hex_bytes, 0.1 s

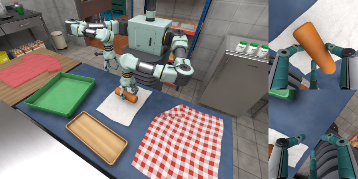R -168 541 787, 0 100 0, 50 0 86, 51, tips 0 -34 147, 29 17 147, -29 17 147. L -33 581 560, 0 100 0, -59 0 -80, 60, tips 0 45 147, 29 -18 146, -31 -16 146. Base. Camera 647, 1 70 72, 100 -1 0

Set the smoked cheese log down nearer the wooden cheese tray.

7E0808816800800800A378008008008008008008008008007DA81685D80880E7C2AF0800800800800800800800800800800800800
